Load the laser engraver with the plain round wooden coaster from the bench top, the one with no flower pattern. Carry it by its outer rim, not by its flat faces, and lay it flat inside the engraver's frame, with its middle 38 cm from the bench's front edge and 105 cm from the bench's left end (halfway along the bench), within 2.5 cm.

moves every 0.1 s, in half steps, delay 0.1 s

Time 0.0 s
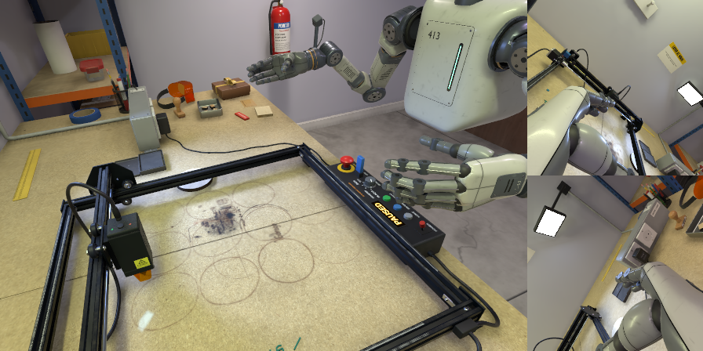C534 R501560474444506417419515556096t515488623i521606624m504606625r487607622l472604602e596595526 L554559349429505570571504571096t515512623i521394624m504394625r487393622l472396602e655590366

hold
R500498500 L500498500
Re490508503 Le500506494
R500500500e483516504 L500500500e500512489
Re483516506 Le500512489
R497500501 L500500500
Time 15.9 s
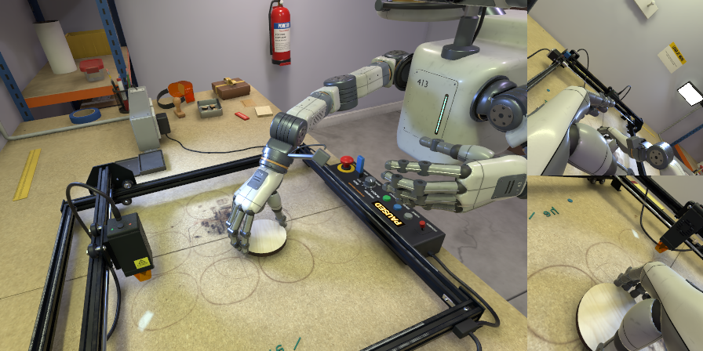C534 R496615364505599488424496435093t515490624i521598626m504599625r487594622l472593608e548569443 L554559349429505571571505570096t515512623i521394624m504394625r487393622l472396602e653604350

hold
hold
hold
Rt500512503i500493501m500495500r500499500
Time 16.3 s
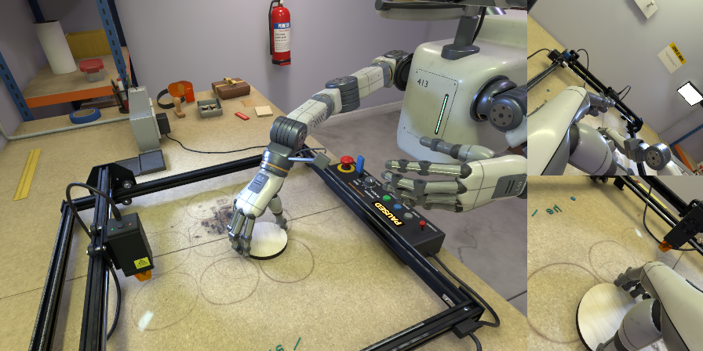C534 R496616364505599488425496434095t515489623i521598626m504599625r487594622l472593608e549569443 L554559349429505571571505570096t515512623i521394624m504394625r487393622l472396602e653604350

Rt499500500i500499500m500499500r500499500
Rt500498499i500502500m500502500r500502500l500502499
Rt500497498i499501501m500504500r500505500l500504498
Rt500491495i500512496m500514496r500513498l500512494
Rt501486491i500515493m500515495r500517496l500516491
R500502500t499489493i501513494m500515494r500515495
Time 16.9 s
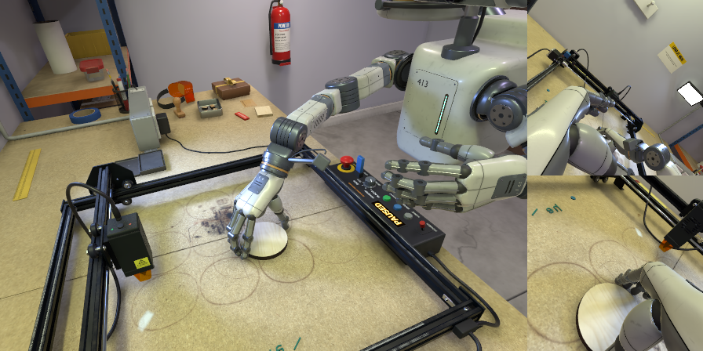C534 R496617364505599488425496435096t515482620i521605625m504608623r487604621l473599605e549570443 L554559349429505571571505570096t515512623i521394624m504394625r487393622l472396602e653604350

Rt500498498i501510494m500505497
R498500499499500502500t497504502m500501500
R495498496497500503500t496505503m500498501l499504497
R490496492493500508500t500503502
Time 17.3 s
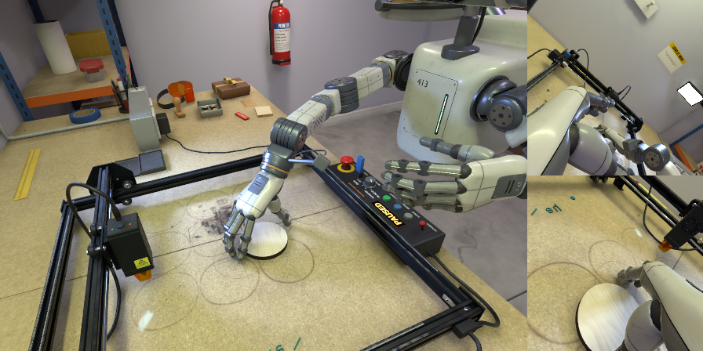C534 R495617364504599488425495435096t513478617i521613621m504616620r487615617l473606601e548570443 L554559349429505571571505570096t515512623i521394624m504394625r487393622l472396602e653604350

R484492487488500513500i500504497
R479488483485500516500t503499500i500504497
R478486480484500519500t502499500i500504497
R477486482483500521500t501500500i500504497
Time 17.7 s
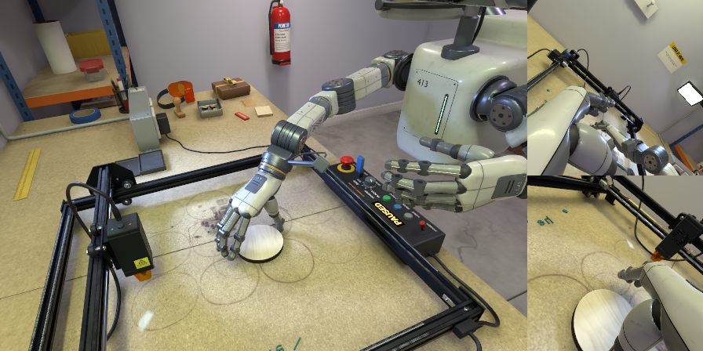C534 R491615360494598479426482436096t514479618i521613621m504615620r487615617l473607600e547571445 L554559349429505571571505570096t515512623i521394624m504394625r487393622l472396602e653604350

R477486482482500519500i500504497
R479488483482500519500i500504497
R481490484484500517500
R484490487487500516500
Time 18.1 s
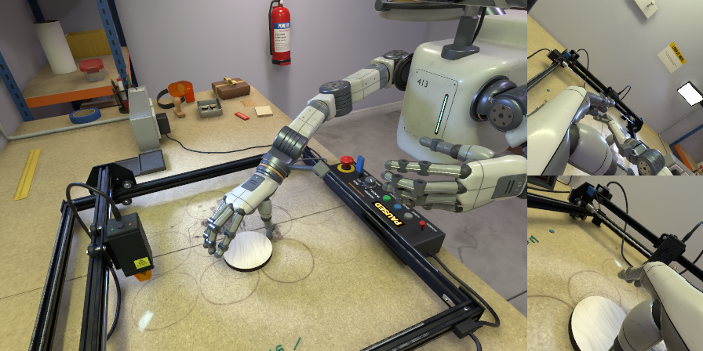C534 R486612356480592467430463439096t515479618i521613621m504615620r487615617l473607600e546573447 L554559349429505571571505570096t515512623i521394624m504394625r487393622l472396602e653604350

R487492490488500513500
R490496492490500509500l499504497
R493498495493500506500
hold
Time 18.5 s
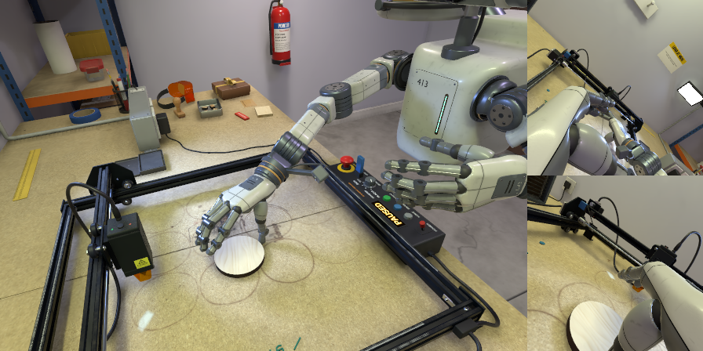C534 R483610354473587460433453442096t515479618i521613621m504615620r487615617l473608600e546575446 L554559349429505571571505570096t515512623i521394624m504394625r487393622l472396602e653604350

R498500499499500502500l499504497
hold
R498502499499500502500
Rl499503497
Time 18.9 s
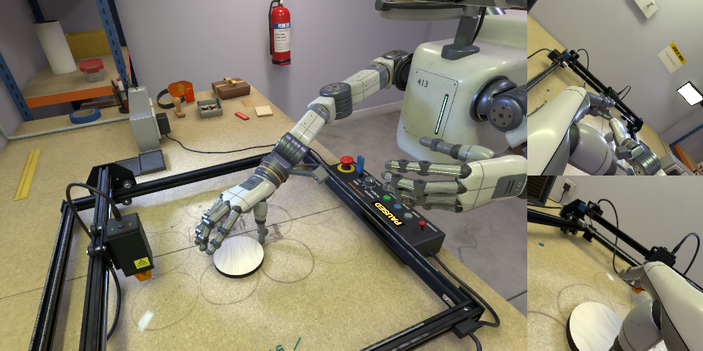C534 R483610354472587459434452442096t515479618i521613621m504615620r487615617l472610598e546575446 L554559349429505571571505570096t515512623i521394624m504394625r487393622l472396602e653604350

hold
hold
R500496500498502499500
R503488503497502497500
R506472511495504491500
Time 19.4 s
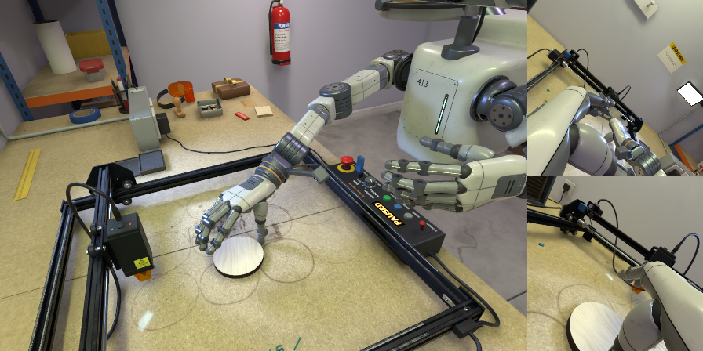C534 R483610354472587459434452443096t515479618i521613621m504615620r487615617l472610598e546575447 L554559349429505571571505570096t515512623i521394624m504394625r487393622l472396602e653604350

R510456523493506484500
R515440538489510478500
R520432553487512473500e457474575
R522428565484512470500e460472583
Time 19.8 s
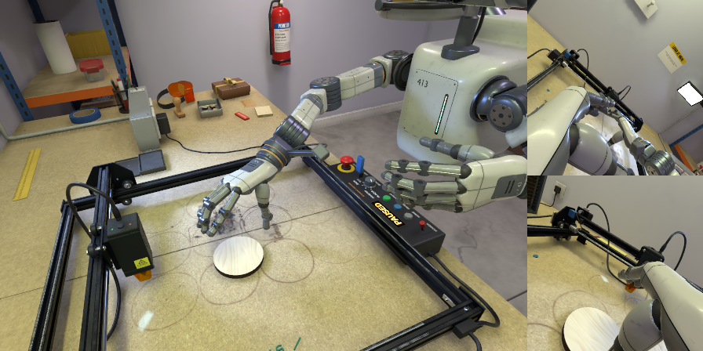C534 R486601359479587455426456449096t515479618i521613621m504615620r487615617l472610598e539572456 L554559349429505571571505570096t515512623i521394624m504394625r487393622l472396602e653604350

R522430574485512468500e467474584
R521432577485512466500
R519438581484512465500
R519444576485512468500
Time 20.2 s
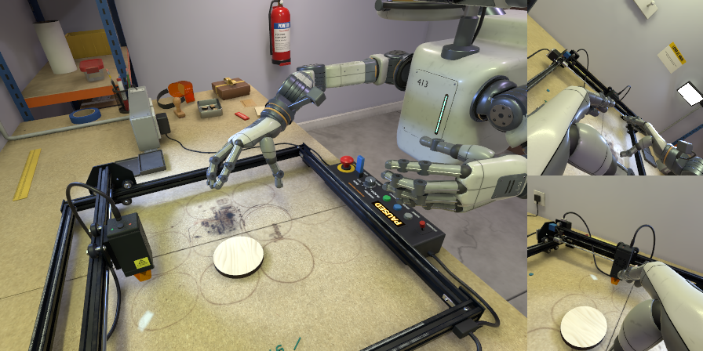C534 R491586373493584447413469462096t515479618i521613621m504615620r487615617l472610598e532567474 L554559349429505571571505570096t515512623i521394624m504394625r487393622l472396602e653604350

R517454569487510473500
R513466553491506479500
R506480533495504485500
R504488517
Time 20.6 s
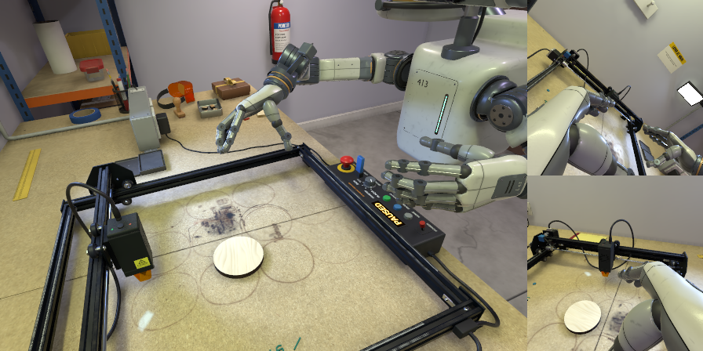C534 R495575388504579438406483471096t515479618i521613621m504615620r487615617l472610598e530566487 L554559349429505571571505570096t515512623i521394624m504394625r487393622l472396602e653604350

hold
hold
hold
hold
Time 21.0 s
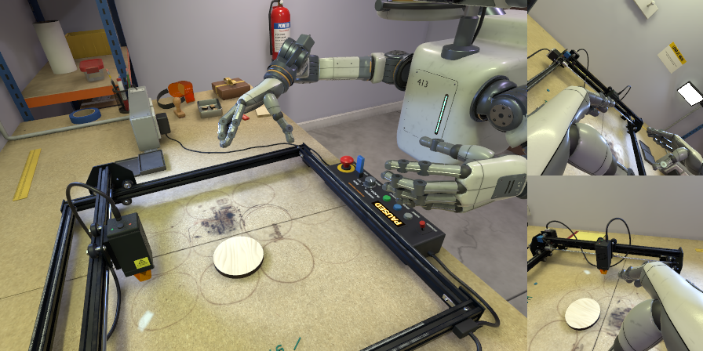C534 R495574390506578438405486473096t515479618i521613621m504615620r487615617l472610598e530565489 L554559349429505571571505570096t515512623i521394624m504394625r487393622l472396602e653604350

R500500500
hold
hold
hold
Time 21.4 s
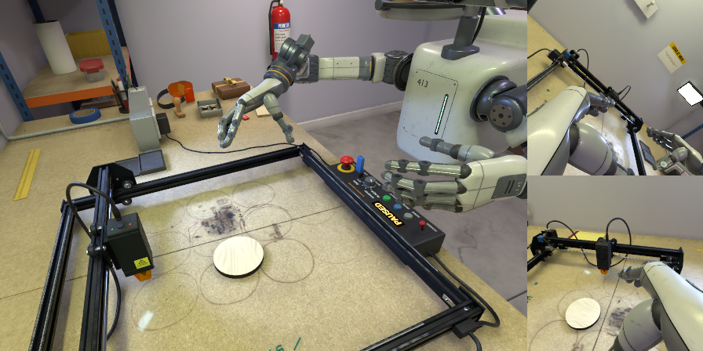C534 R496574390506578438405486472096t515479618i521613621m504615620r487615617l472610598e530565489 L554559349429505571571505570096t515512623i521394624m504394625r487393622l472396602e653604350

hold
hold
hold
hold
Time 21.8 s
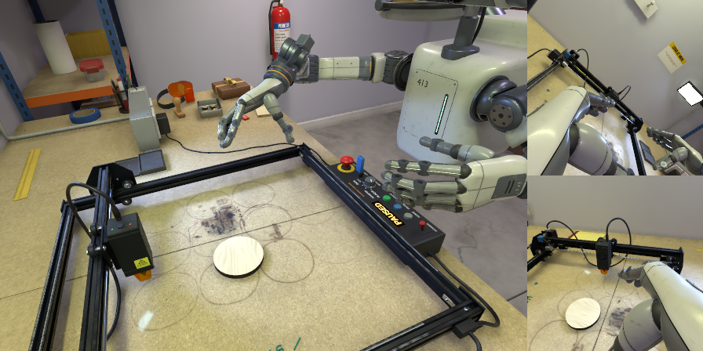C534 R496574390506578438405486472096t515479618i521613621m504615620r487615617l472610598e530565489 L554559349429505571571505570096t515512623i521394624m504394625r487393622l472396602e653604350

done
